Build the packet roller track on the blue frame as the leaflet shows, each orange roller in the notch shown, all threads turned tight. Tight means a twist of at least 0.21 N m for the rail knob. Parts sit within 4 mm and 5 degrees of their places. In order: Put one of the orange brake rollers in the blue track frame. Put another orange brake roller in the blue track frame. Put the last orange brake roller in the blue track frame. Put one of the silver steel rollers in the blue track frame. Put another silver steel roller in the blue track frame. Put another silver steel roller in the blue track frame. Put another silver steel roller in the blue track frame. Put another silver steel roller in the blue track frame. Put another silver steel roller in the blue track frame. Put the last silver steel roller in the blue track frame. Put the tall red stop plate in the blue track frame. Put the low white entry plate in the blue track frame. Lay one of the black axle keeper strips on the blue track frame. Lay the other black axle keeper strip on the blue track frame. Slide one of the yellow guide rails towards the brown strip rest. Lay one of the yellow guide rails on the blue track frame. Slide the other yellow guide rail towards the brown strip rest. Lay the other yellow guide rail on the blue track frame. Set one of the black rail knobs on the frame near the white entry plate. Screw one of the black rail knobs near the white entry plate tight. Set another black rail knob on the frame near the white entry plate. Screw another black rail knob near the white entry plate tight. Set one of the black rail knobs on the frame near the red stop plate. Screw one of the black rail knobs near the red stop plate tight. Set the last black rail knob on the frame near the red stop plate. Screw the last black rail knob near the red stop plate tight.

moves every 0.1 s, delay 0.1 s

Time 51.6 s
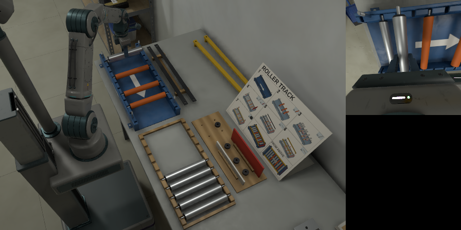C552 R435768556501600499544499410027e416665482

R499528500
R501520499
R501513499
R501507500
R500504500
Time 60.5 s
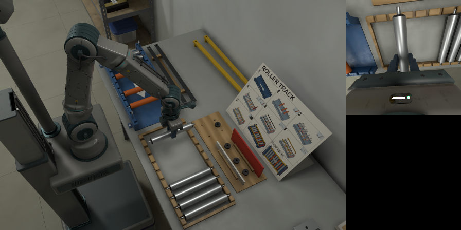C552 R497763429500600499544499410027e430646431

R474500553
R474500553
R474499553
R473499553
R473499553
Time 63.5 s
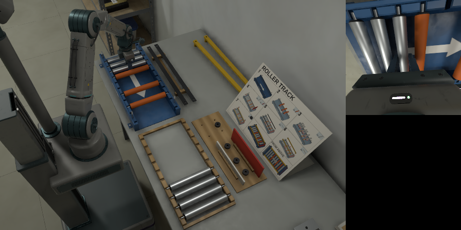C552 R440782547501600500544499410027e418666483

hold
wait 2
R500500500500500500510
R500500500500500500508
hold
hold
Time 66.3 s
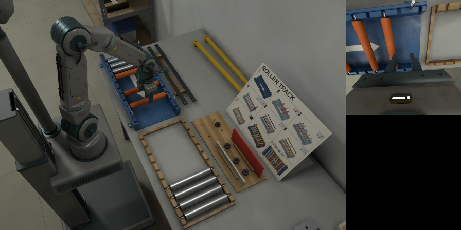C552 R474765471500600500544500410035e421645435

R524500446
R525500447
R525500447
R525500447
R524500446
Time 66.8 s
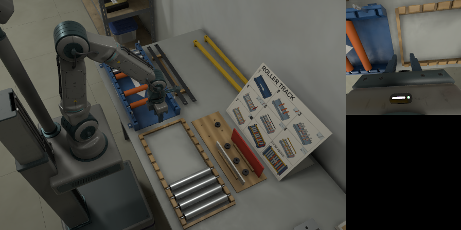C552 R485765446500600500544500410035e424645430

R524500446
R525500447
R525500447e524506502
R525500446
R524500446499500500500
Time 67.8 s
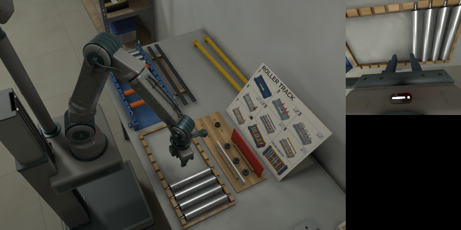C552 R509765390500600499544500410035e450653425

R508500485
R504500492
hold
hold
hold
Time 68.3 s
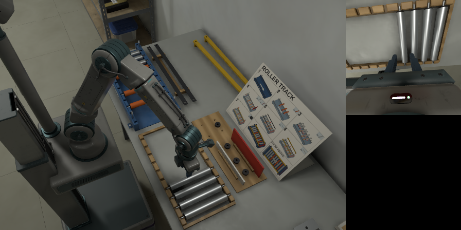C552 R512765384500600499544499410035e453654423

hold
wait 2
R503506501
R507515503
R510527505
R511535506
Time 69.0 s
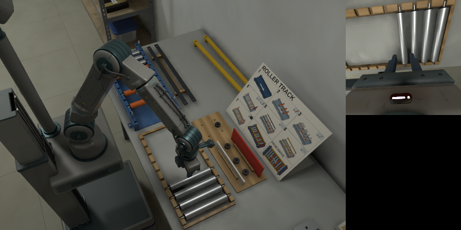C552 R514768384500600499544499410035e455655423

R509537504
R506535502
R502528501
R500521500
R500512501
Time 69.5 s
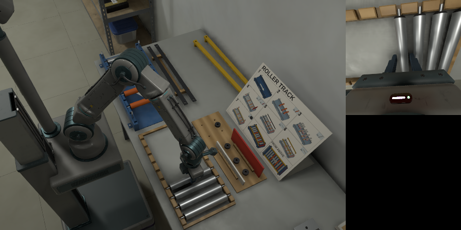C552 R517785386500600499544499410035e467663422

hold
hold
R500499500500500500479
hold
hold
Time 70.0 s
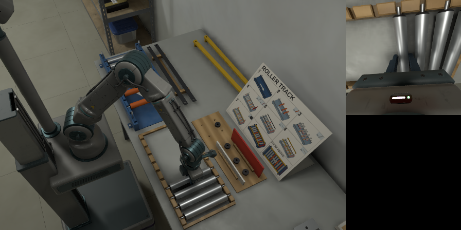C552 R517788386500600499544499410027e468665422

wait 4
R500491500
R500481500
R499466500e482486508
R498457502
R496454510
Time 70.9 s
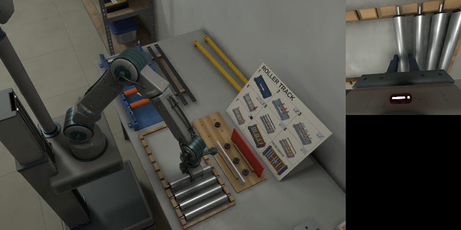C552 R517781386500600499544499410027e465662423

R491459518
R485471531
R479482541
R476492549
R474497552
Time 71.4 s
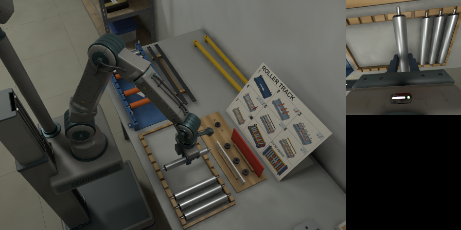C552 R512764398500600499544499410027e448652428

R474500553
R474500553
R474499553
R473499554
R473499554
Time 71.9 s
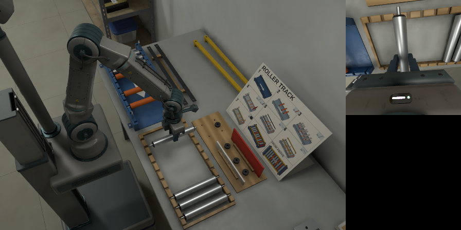C552 R499763425500600499544499410027e432646431

R474499553
R474499553
R474500553
R474499553
R474499553
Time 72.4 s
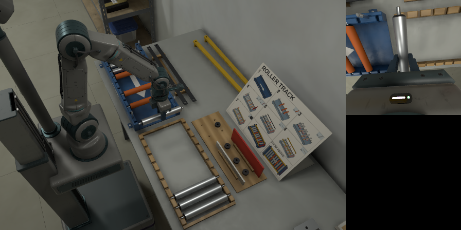C552 R485763452500600499544499410027e424645433

R473499553
R474500554
R474500554
R474499553
R474499553501500500500e495504522
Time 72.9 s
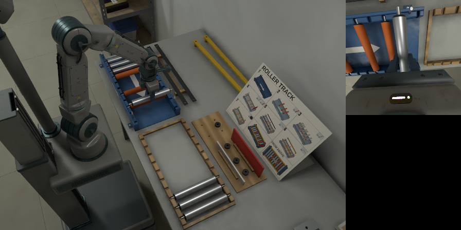C552 R472763480500600499544499410027e421645439

R474499553
R474500554
R474499553
R474499552
R475500550
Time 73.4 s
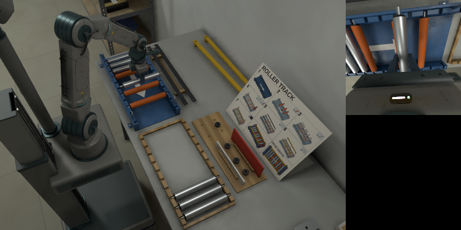C552 R458763510501600499543499410027e419649454

R479505543
R484511533
R490522520
R495531510
R498533503
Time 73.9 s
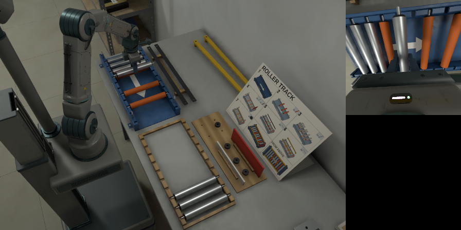C552 R450768527501600499544499410027e419654465

R500528501
R500520500
R500514499
R500507499
R500503500
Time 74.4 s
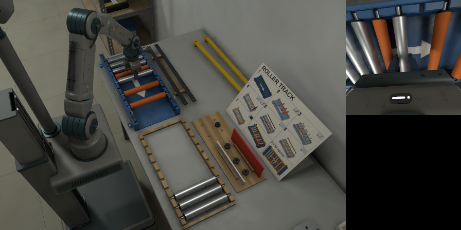C552 R449781527501600499544499410027e421659473

R500500500
hold
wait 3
R500500500500500500510
R500500500500500500508
hold
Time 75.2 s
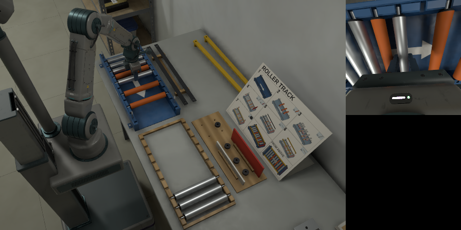C552 R449782527501600500544499410037e421659473

hold
R500495500
R500487500
R501476498
R503467495
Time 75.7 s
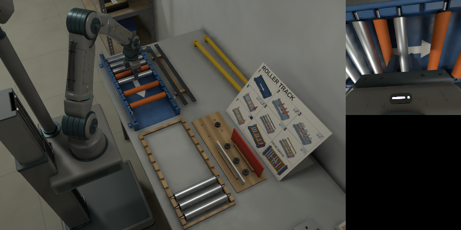C552 R449779528501600500544499410035e421658472

R506465487
R510472477
R515482465
R521492456
R524498449
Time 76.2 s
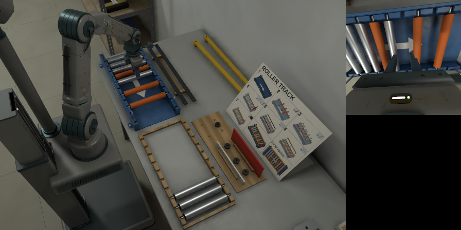C552 R454766517501600500544500410035e420651459

R525500446
R524500446
R524500446
R524500446
R524499446
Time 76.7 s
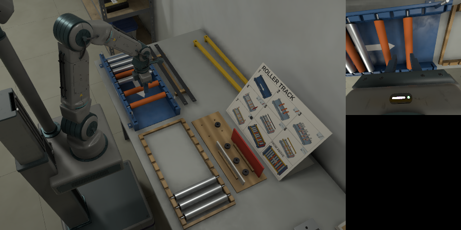C552 R466766489500600500544500410035e421647444

R525500446
R525500446
R525500446
R524500446
R524500446
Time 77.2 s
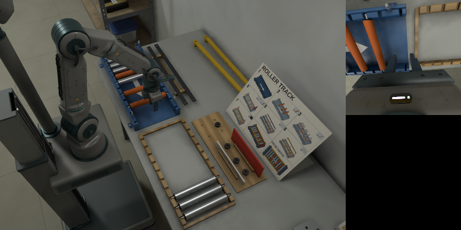C552 R478765461500600500544500410035e422645434

R524500446
R525500446
R525500446
R525500447
R524500447e519505502
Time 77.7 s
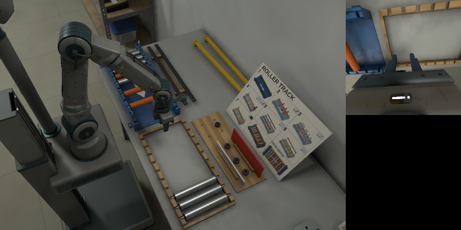C552 R491765434500600500544500410035e426645430

R524500446
R525500446
R525500445
R525500446
R524500447
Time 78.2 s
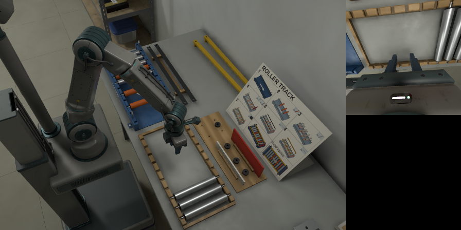C552 R504765404500600500544500410035e442649429

R524500447
R524500448
R522500452
R518500460
R512500472
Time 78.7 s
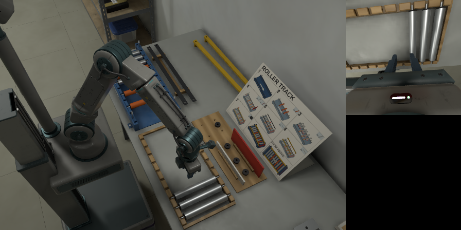C552 R514765380500600500544500410035e454655423

R507500484
R504500493
R502500497
hold
hold
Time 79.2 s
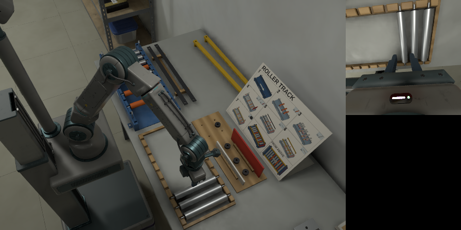C552 R517765374500600499544500410035e459658419

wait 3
R503506502
R507515503
R510527505
R511534505
R508537505
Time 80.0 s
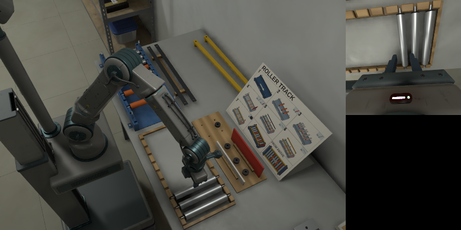C552 R520771375500600499544500410035e463660419

R506535503e521517500
R502529501
R501521500
R499511500
R500504500
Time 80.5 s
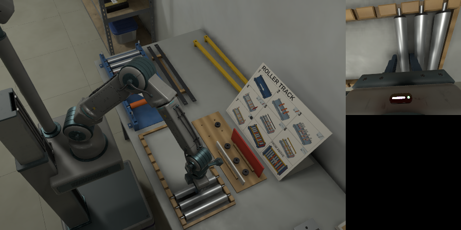C552 R522788376500600499544500410035e473669418

hold
R500500500500500500479
hold
hold
hold
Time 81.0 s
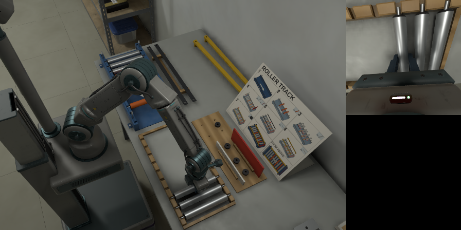C552 R522788376500600499544499410027e473669418

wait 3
R500491500
R500481500
R500466501
R498456502
R495454509
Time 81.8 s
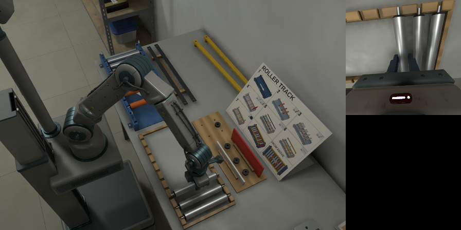C552 R522779377500600499544499410027e469665419

R491459518
R485471532
R480482541
R475492549
R475497552
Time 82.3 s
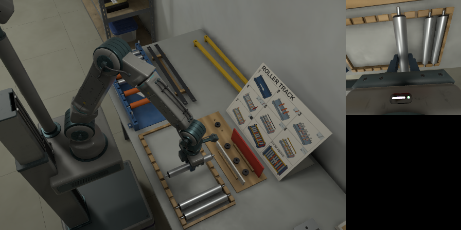C552 R515763391500600499544499410027e454655425

R474499553e469487515
R474499553
R473500553
R473500553
R474499553
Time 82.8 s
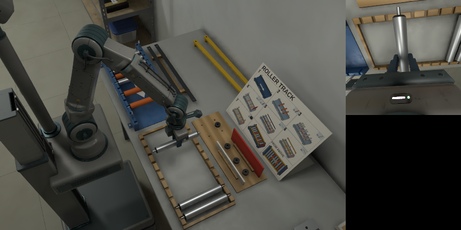C552 R502763418500600499544499410027e437648432

R474499554
R474499553
R474499553
R474499553
R473500553
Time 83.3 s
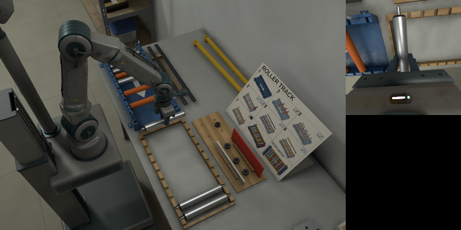C552 R489763445500600499544499410027e426645432

R473499553
R473499553
R474499553
R474500554
R474499554
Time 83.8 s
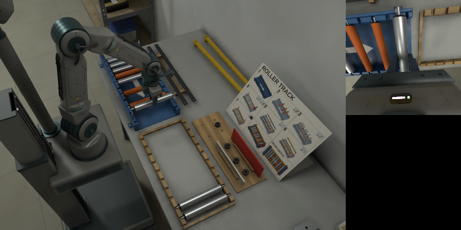C552 R474763475500600499544499410027e421645437

R474499553
R474499553501500500500
R474500553e495506525
R474500553
R475500551
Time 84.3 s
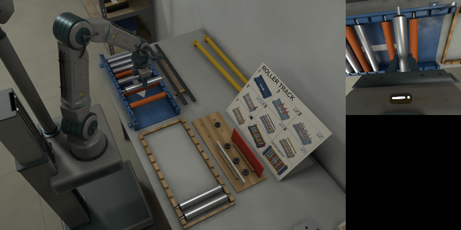C552 R463763500501600499544499410027e420647446

R479504543
R484510533
R490522520
R495531510
R499533503
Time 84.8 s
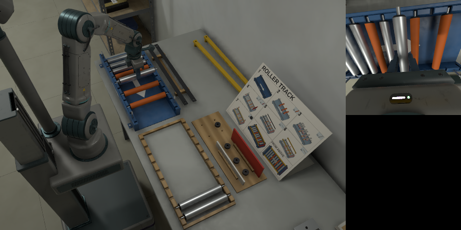C552 R454770517501600499544499410027e419652460

R500528500
R500520499
R500514499
R500508500
hold
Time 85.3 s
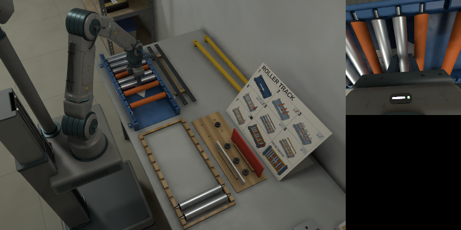C552 R454782517501600500544499410027e422657469

R500500500
hold
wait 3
R500500500500500500510
R500500500500500500508
hold
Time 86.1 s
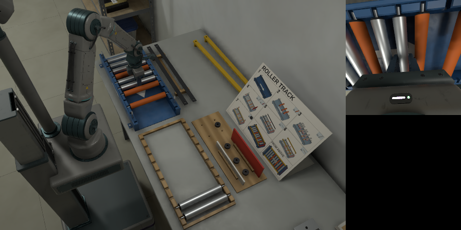C552 R454782517501600500544499410036e422657469

hold
R500495500
R500487500
R501476498
R502467495
R505465487
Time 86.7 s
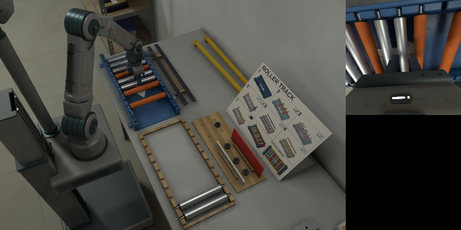C552 R454777517501600500544499410035e421655465

R510472477
R516483465
R521492455
R523497449
R525499446
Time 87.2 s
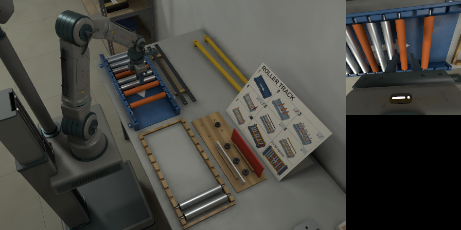C552 R460765504501600500544500410035e420648451

R525500446
R524500446
R524500446
R525500446
R525500446
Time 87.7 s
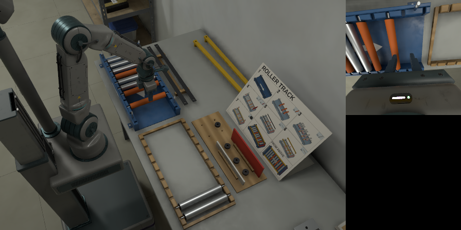C552 R472765476500600500544500410035e421645438

R524500446
R524500446
R524500446
R525500446
R525500447
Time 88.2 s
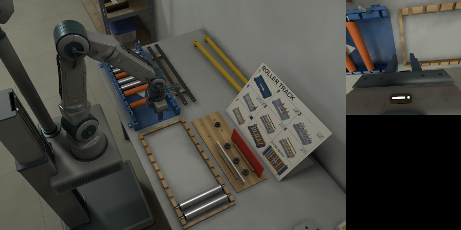C552 R485765446500600500544500410035e425645431

R525501447
R525500446
R524500446e523506502
R524500446499500500500
R524500447
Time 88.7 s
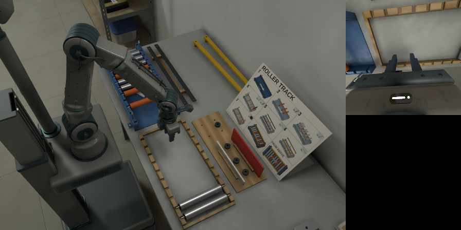C552 R497765421500600500544500410035e432646430

R525500446
R525500446
R525500446
R524500446
R524500446
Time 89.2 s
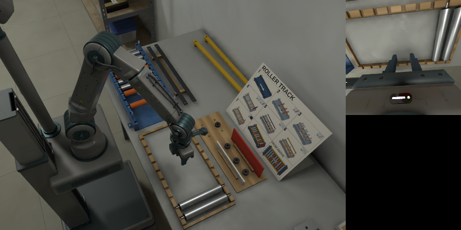C552 R509765394499600500544500410035e448652427

R524500448
R522500452
R518500461
R512500473
R507500484
